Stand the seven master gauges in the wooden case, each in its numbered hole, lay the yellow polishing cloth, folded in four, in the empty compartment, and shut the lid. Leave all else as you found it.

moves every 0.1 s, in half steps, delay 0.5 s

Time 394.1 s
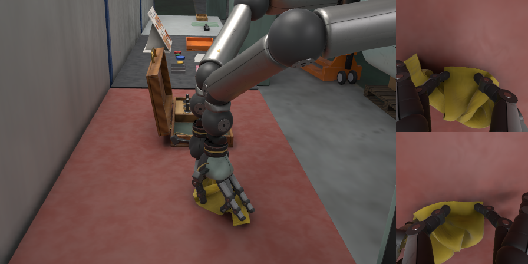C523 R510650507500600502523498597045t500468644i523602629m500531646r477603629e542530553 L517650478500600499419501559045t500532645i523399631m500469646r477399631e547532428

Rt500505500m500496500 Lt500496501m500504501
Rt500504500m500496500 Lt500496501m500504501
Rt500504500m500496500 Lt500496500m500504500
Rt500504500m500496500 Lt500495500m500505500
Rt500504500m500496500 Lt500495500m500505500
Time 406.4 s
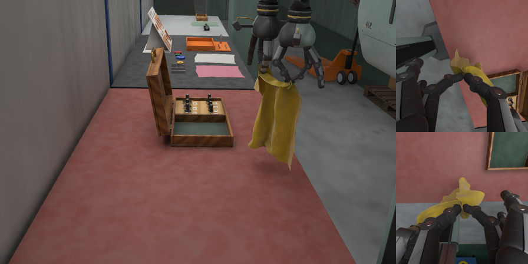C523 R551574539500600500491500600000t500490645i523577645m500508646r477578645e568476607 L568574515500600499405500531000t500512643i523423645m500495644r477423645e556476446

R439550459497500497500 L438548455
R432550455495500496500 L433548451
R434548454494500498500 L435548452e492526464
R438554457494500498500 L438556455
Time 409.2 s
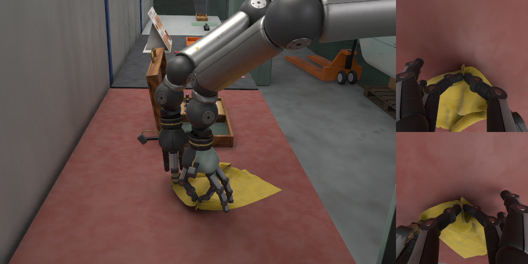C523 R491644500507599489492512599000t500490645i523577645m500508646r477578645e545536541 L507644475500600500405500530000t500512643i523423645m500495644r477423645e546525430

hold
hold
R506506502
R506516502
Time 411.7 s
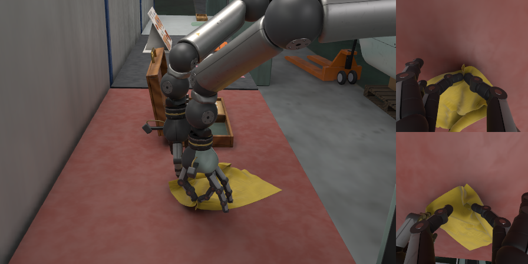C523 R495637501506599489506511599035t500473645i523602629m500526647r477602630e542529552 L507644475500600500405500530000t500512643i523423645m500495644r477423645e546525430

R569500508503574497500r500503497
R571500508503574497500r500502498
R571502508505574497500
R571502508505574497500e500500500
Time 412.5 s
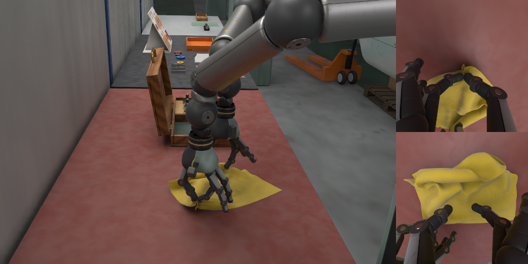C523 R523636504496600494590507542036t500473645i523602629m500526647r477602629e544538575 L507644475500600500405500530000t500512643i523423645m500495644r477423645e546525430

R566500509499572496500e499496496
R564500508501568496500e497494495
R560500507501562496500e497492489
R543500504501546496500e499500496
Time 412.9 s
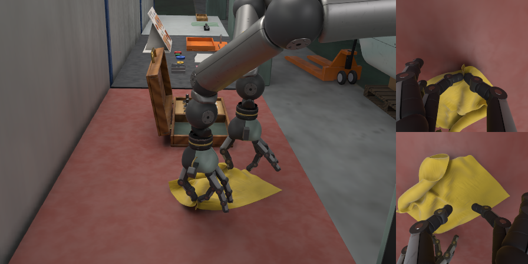C523 R538637506495600498599504489036t500473645i523602629m500526647r477603629e544535574 L507644475500600500405500530000t500512643i523423645m500495644r477423645e546525430

R527500502499530498500e501506502
R514498502499514498500
hold
R502498501500500500500
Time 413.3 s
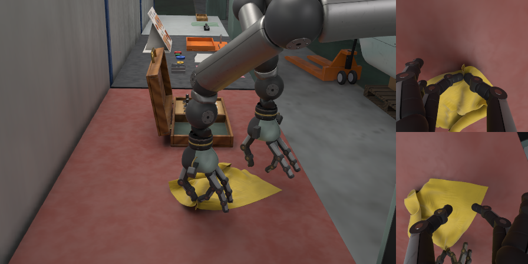C523 R552637508498600500580502440036t500473645i523602629m500526647r477603629e543534573 L507644475500600500405500530000t500512643i523423645m500495644r477423645e546525430

hold
R502502499
R503520497
R504536495498500499500
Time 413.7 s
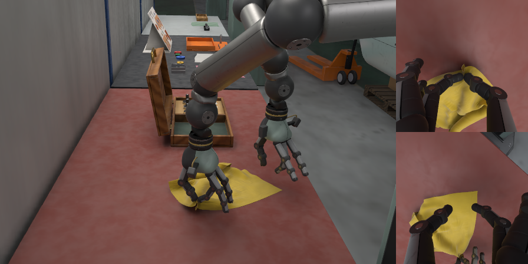C523 R559637509500600500563500422036t500473645i523602629m500526647r477603629e543534573 L507644475500600500405500530000t500512643i523423645m500495644r477423645e546525430

R503538497
R502532501
R502528501500500500500
R502526501
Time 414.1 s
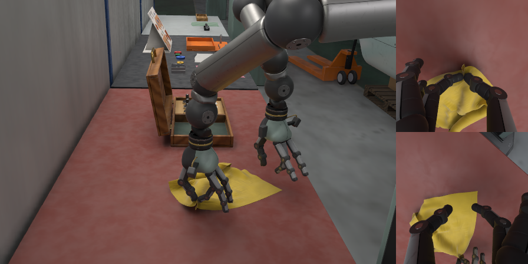C523 R559638508500600500563500422036t500473645i523602629m500526647r477603629e543535573 L507644475500600500405500530000t500512643i523423645m500495644r477423645e546525430

R502526499
R502524501
R502514501
Rt500502500m500498500
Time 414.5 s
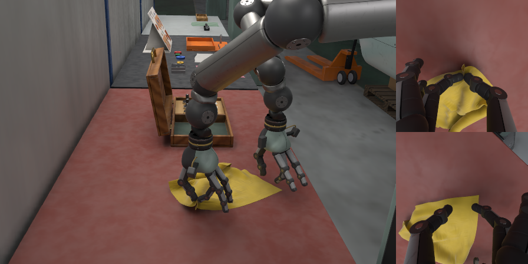C523 R559646508501600500563499422036t500473645i523602629m500526647r477603629e544540572 L507644475500600500405500530000t500512643i523423645m500495644r477423645e546525430

Rt500504500m500496500
hold
Rt500504500m500496500
Rt500504501m500496501
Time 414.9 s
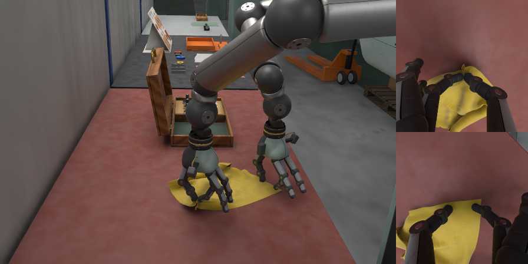C523 R559650508501600500563499422035t500473645i523602629m500526646r477603629e545543571 L507644475500600500405500530000t500512643i523423645m500495644r477423645e546525430

hold
Rt500504501m500496501
Rt500504500m500496500
Rt500504500m500496500
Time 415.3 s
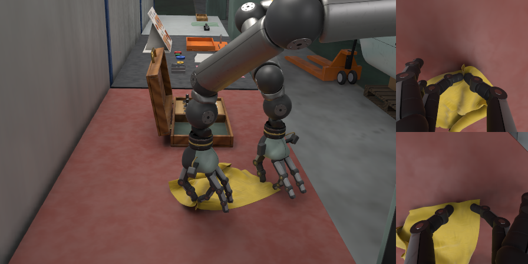C523 R559650507500600500563500422030t500475644i523602629m500523646r477603629e545543571 L507644475500600500405500530000t500512643i523423645m500495644r477423645e546525430

Rt500504500m500496500
R503508503t500504501m500496501
Rm500497501
Rt500503501m500497501
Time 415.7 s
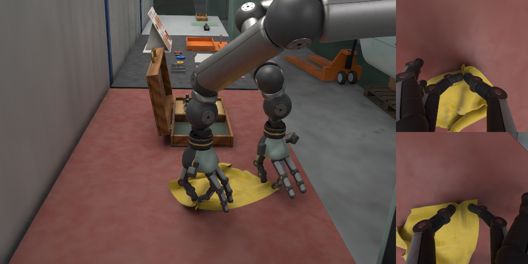C523 R559650507500600500563500422021t500480645i523602629m500518646r477603629e545543571 L507644475500600500405500530000t500512643i523423645m500495644r477423645e546525430

Rt500503501m500496501
Rt500503501m500496501
Rt500503501m500496501
Rt500499500m500498500
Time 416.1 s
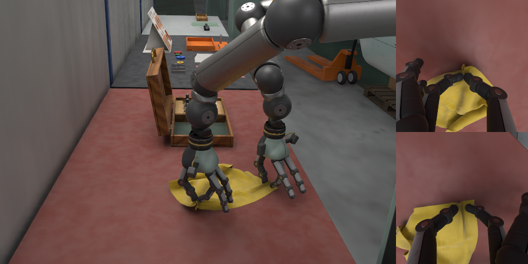C523 R559650508500600500563500422010t500485644i523602629m500513646r477603629e545543571 L507644475500600500405500530000t500512643i523423645m500495644r477423645e546525430

Rt500509497i500498502m500486494r500498502
Rt500517491i500495504m500474485r500494505
Rt500524487i500494505m500466477
Ri500494505m500468479r500494505
Ri500494505r500494505
Ri500493505r500494505
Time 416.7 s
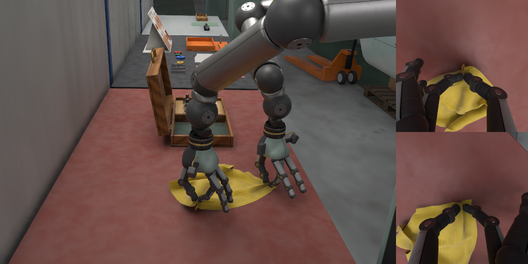C523 R559650507500600499563499422003t500488645i523602629m500509647r477603629e545543571 L507644475500600500405500530000t500512643i523423645m500495644r477423645e546525430

Ri500493504r500493505
Ri500493504r500496503
Ri500493504 L502496501
R506496502500494500500i500493504r500499501 L504486499500498500500
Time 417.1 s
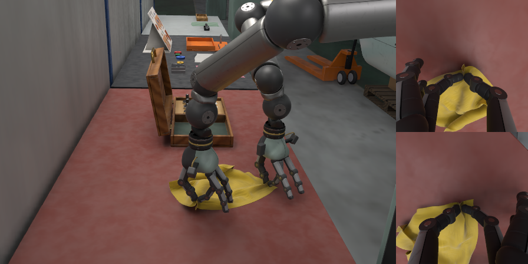C523 R559650508500600500563500422000t500490644i523597634m500506645r477597634e545543571 L507644475500600500405500530000t500512643i523423645m500495644r477423645e546525430

R507482504502490501500i500493504 L507476498500496500500
R506466508502486501500i500493503 L511464497500494500500
R507452510500484500500 L518454495500494500500
R511442514500484500500e492454514 L527446493500494500500
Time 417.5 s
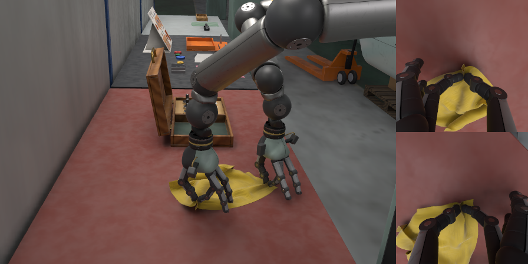C523 R559650508500600500563500422000t500490644i523588639m500506645r477590639e545543571 L507644475500600500405500530000t500512643i523423645m500495644r477423645e546525430

R511434518500482500500 L533438493500494500500
R512428522500480500500 L538432490500492500500
R513422527500478500500e495426524 L545428488500492500500
R512416529500476500500e496408520 L554426487500492500500
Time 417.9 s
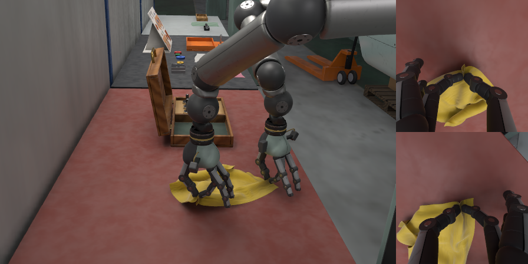C523 R559647508500600501568500426000t500490644i523580644m500506645r477589640e545541572 L508639474500600500404500528000t500512643i523423645m500495644r477423645e546522428

R514412531502476501500 L562422487501490498500
R514412531502474499500e512426537 L568422487499490498500e522452461
R511410532501472498500e518406532 L574418490498490499500e525448464
R511414532500472500500e523406534 L579422494500490500500e528452467
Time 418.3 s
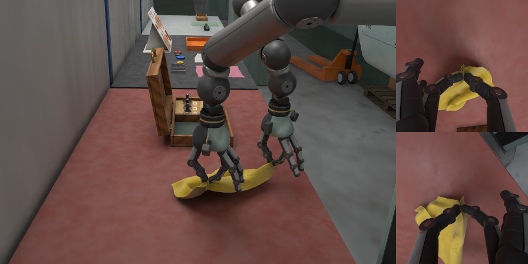C523 R561633512500600500577500436000t500490644i523577645m500506645r477589640e543531576 L514627472500600500403500523000t500512643i523423645m500495644r477423645e548513420

R512416531500472500500e529426538 L581424494501490498500
R509416528501472498500e533434543 L583426495501490498500
R505420524501474498500e534444539 L582430499501490498500
R506426521500474500500 L579436502499490498500e528448489
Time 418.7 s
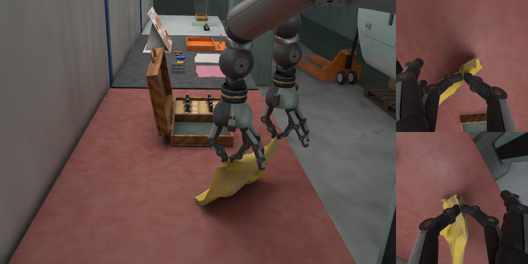C523 R564615519500600500588500452000t500490644i523577645m500505645r477589640e544512582 L527610469500600500401500516000t500512643i523423645m500495644r477423645e553502410

R506432516500474500500 L574440505499490498500e530438498
R504438516502474501500e535448523 L569444506500492500500e529446500
R505448512502478501500e535444514 L562454508500492500500
R502456507500480500500e533456514 L551464504501492498500
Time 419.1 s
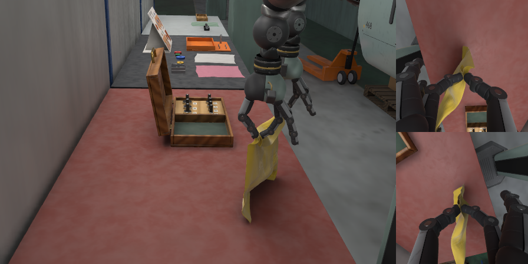C523 R565596526500600500596500471000t500490644i523577645m500505645r477589640e550494590 L544593468499600500400499509000t500512643i523423645m500495644r477423645e560492402

R503468503500482500500 L537474502501494498500
R501482502 L520484502501496498500
R500494500501496498500 L508494502
R500500500
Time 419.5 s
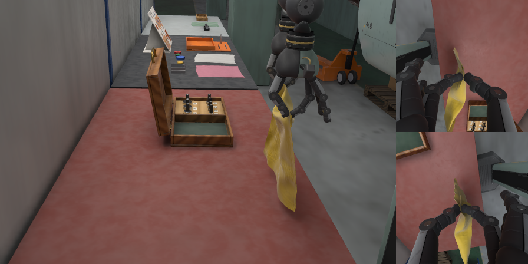C523 R566581530500600500600500491000t500490644i523577645m500505645r477589640e558483598 L560580468499600500400499502000t500512643i523423645m500495644r477423645e567480400

hold
hold
R504498499
Le496508501
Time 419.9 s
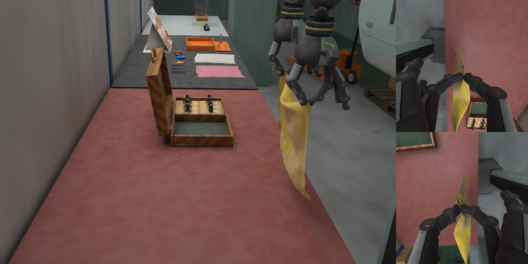C523 R566574531500600500600500503000t500490644i523577645m500505645r477589640e563476600 L568574469500600500400500497000t500512643i523423645m500495644r477423645e570476400

R503500497 Le492514500
hold
hold
R502498501
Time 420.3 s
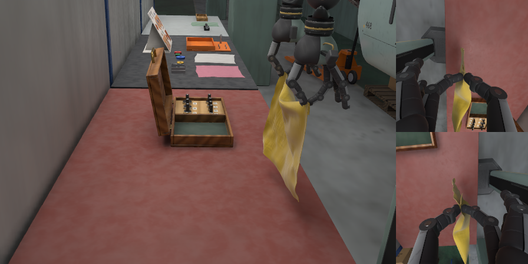C523 R566574531501600501600499503000t500490644i523577645m500505645r477589640e563476600 L568574469500600500400500497000t500512643i523423645m500495644r477423645e570476400

hold
L504498501
hold
hold
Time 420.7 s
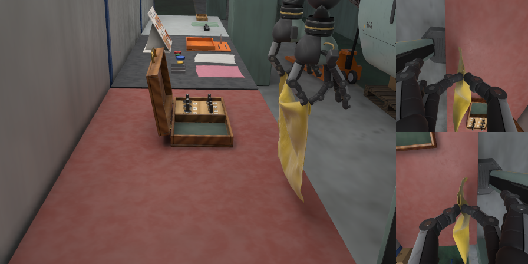C523 R566574530501600501600499503000t500490644i523577645m500505645r477589640e563476599 L568574469500600500400500497000t500512643i523423645m500495644r477423645e569477399

hold
hold
hold
hold
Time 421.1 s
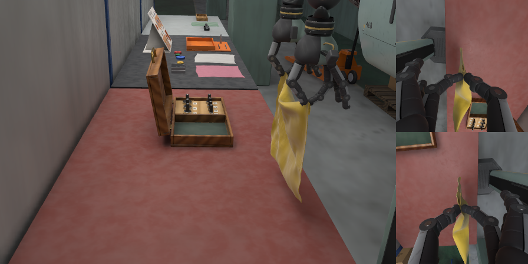C523 R566574531501600501600499503000t500490644i523577645m500505645r477589640e563476600 L568574469500600500400500497000t500512643i523423645m500495644r477423645e569477399

hold
hold
hold
hold
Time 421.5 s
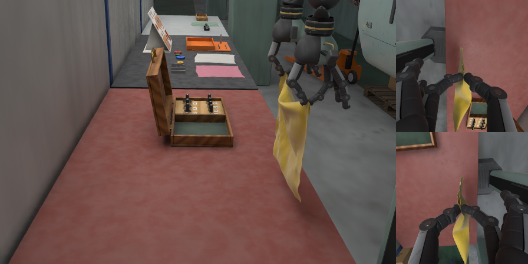C523 R566574530501600501600499503000t500490644i523577645m500505645r477589640e563476600 L568574469500600500400500497000t500512643i523423645m500495644r477423645e569477399

hold
hold
hold
hold
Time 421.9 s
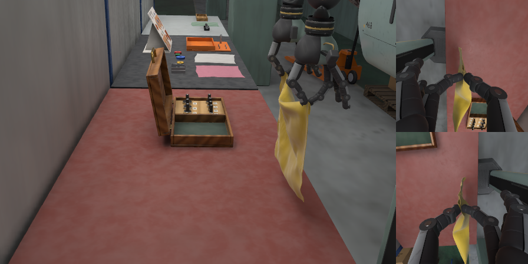C523 R566574531501600501600499503000t500490644i523577645m500505645r477589640e563476600 L568574469500600500400500497000t500512643i523423645m500495644r477423645e569477399

hold
hold
hold
hold
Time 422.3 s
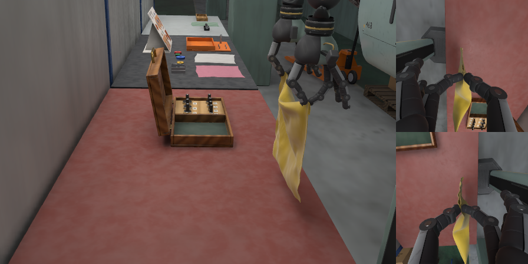C523 R566574530501600501600499503000t500490644i523577645m500505645r477589640e563476600 L568574469500600500400500497000t500512643i523423645m500495644r477423645e569477399

hold
Rt500521489
hold
hold
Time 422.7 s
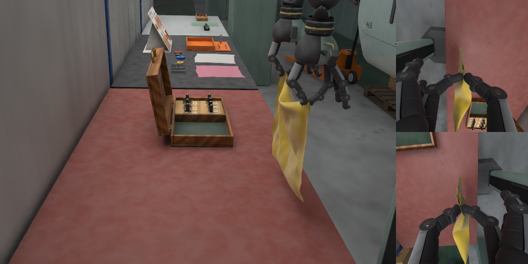C523 R566574530501600501600499503000t500490644i523577645m500505645r477589640e563476600 L568574469500600500400500497000t500512643i523423645m500495644r477423645e569477399

hold
hold
hold
hold
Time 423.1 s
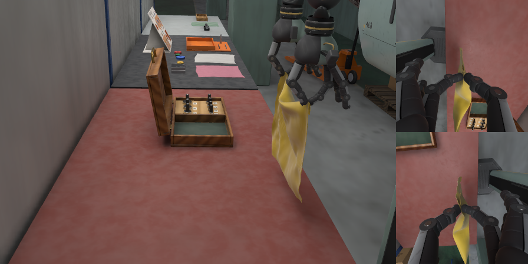C523 R566574530501600501600499503000t500490644i523577645m500506645r477589640e563476600 L568574469500600500400500497000t500512643i523423645m500495644r477423645e569477399

hold
hold
hold
R485518500 L487518500
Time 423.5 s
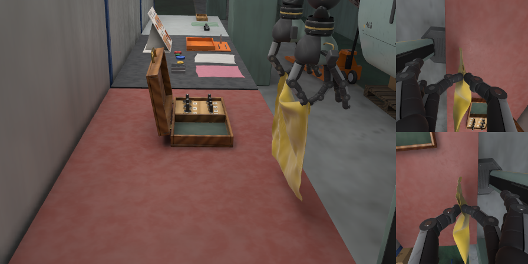C523 R566574530501600501600499503000t500490644i523577645m500506645r477589640e563476600 L568574469500600500400500497000t500512643i523423645m500495644r477423645e569477399

R466536501 L468538501
R444544500 L446546499
R429546500499500502500 L432546497
R423544498 L426544497
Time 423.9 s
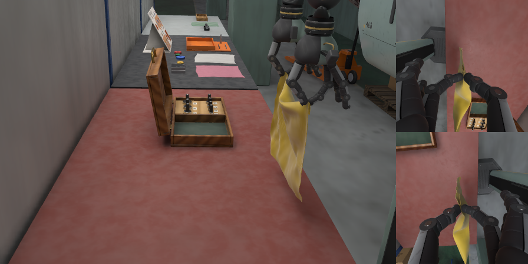C523 R566574530501600501600499503000t500490644i523577645m500506645r477589640e563476600 L568574469500600500400500497000t500512643i523423645m500495644r477423645e569477399

R424540497e481526486 L426540497499500502500
R424542497e480526482 L424542497
R425546499e478532477 L424548497
R423554498e476538476 L424556497
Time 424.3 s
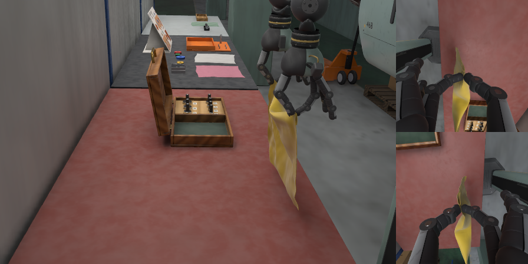C523 R557582530501600501600499503000t500491644i523577645m500506645r477589640e559481599 L559582469501600500400501497000t500512643i523423645m500495644r477423645e565483401

R423562498e474542474 L424562497
R423568498e474546469 L424566497
R425566499e475544466 L426564497
R425564499 L424564497
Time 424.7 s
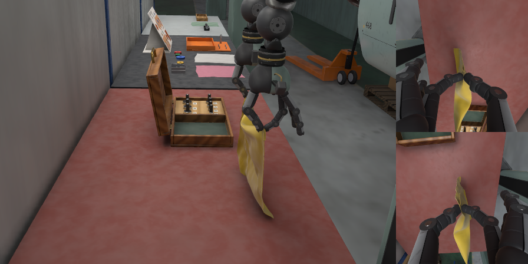C523 R540592530501600501600499503000t500491644i523577645m500506645r477589640e555488596 L542592469501600500400501497000t500512643i523423645m500495644r477423645e561490403

R423560498 L422560496
R422552496 L423552498
R421544498 L423544498e479536552
R421538498 L421538498e480532561
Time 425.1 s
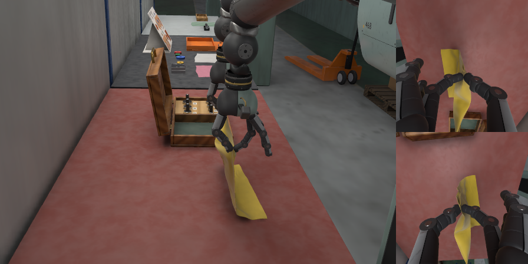C523 R523606530501600501600499503000t500491644i523577645m500506645r477589640e549497590 L525606468501600500400501497000t500512643i523423645m500495644r477423645e555498408

R425534499 L424532497
R440526499 L438524497
R459514498 L459516498
R480506498 L482508499
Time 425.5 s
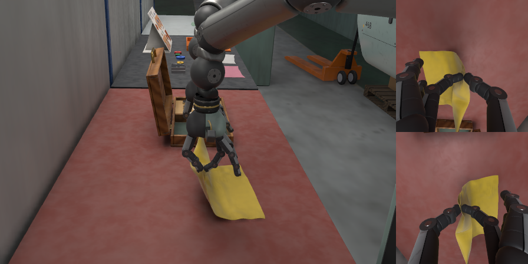C523 R505619529501600501600499503000t500491644i523577645m500506645r477589640e544506581 L508619467501600500400501497000t500512643i523423645m500495644r477423645e550508417

L498500499
L504496501499500502500
R504498501
L502498501
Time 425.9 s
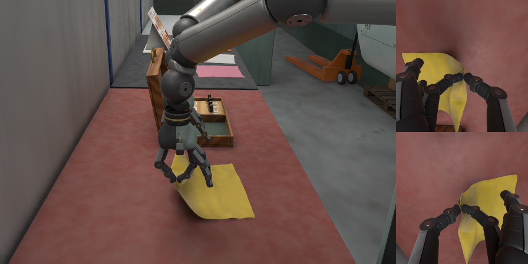C523 R490626529501600501600499503000t500491644i523577645m500506645r477589640e542514570 L492626467501600500400501497000t500512643i523423645m500495644r477423645e546514428

hold
R502500501
R501500502
hold
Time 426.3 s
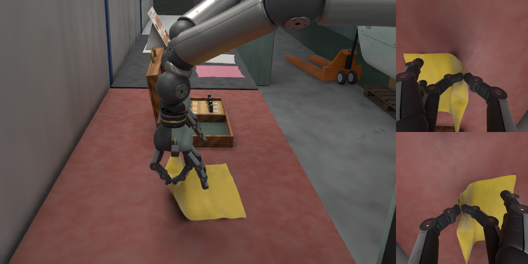C523 R488626529500600501600500503000t500491644i523577645m500506645r477589640e541516568 L491627467500600500400500497000t500512643i523423645m500495644r477423645e546516431

hold
hold
R527490502500496500500 L527492502500494500500
R553486505500490500500 L553486505500490500500
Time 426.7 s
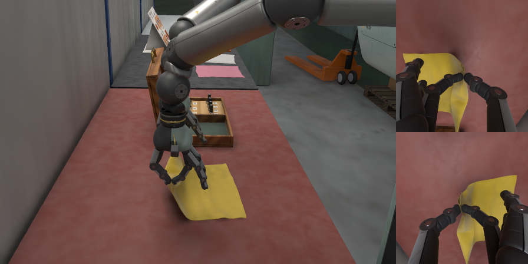C523 R488627529500600501600500503000t500491644i523577645m500506645r477589640e541516568 L491627467500600500400500497000t500512643i523423645m500495644r477423645e546516431

R571490508500490500500 L577488508500490500500
R579502508500492500500 L589498509500492500500
R579516508 L589514509
R575526507 L585530508
R569536508 L577538508e504520487
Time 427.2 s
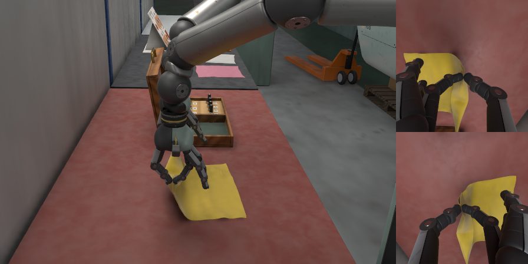C523 R490626529500600501600500505000t500491644i523577645m500506645r477589640e542515569 L492626467500600500400500495000t500512643i523423645m500495644r477423645e546515429

R563538506 L569538508e502518494
R556540508 L565540506
R548540506e502538513 L559540505
R534540504e503548511 L543542504
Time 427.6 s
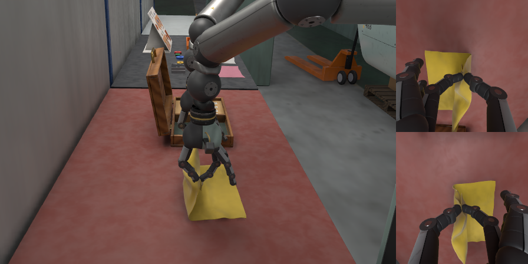C523 R506627531500600501599500510000t500491644i523577645m500506645r477589640e544512580 L510626469499600500401499489000t500512643i523423645m500495644r477423645e549514419

R520538502 L522540502
R508538502 L508540500
R500532500 L498534499
R500520500 L498520499
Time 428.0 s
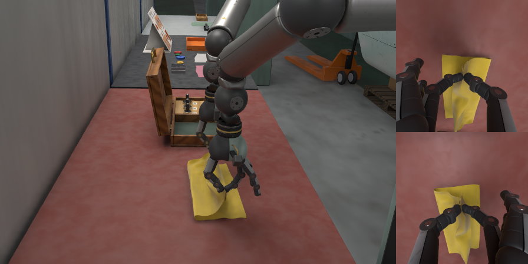C523 R519635532500600501599500510000t500491644i523577645m500506645r477589640e545517586 L525635471500600499401500489000t500512643i523423645m500495644r477423645e549518416

hold
hold
L504498499
hold
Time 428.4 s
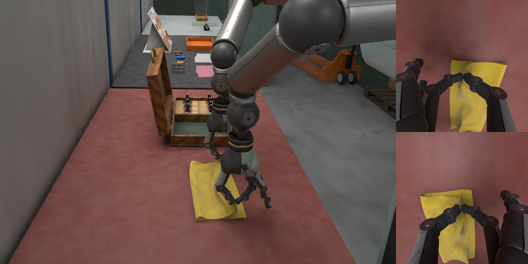C523 R524644533500600500599500510000t500491644i523577645m500506645r477589640e545525587 L531644471500600499401500490000t500512643i523423645m500495644r477423645e549525416

hold
R502498499 L500500500
R502496499
hold
